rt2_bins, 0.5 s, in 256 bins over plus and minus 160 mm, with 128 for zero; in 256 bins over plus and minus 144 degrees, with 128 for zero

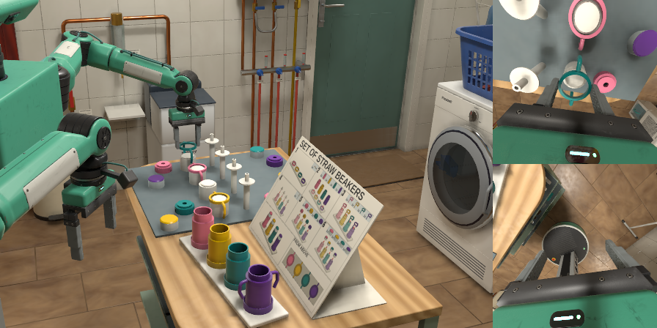R 362 -267 270, 0 -1 -100, -21 -98 0, 110. L 367 619 99, 1 0 -100, -89 -45 0, 59. Base. Camera 736 -1224 873, -8 91 -41, 99 10 2

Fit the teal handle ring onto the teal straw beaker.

0 128 128 128 128 128 128 0 134 122 192 128 128 127 142 128 128 128
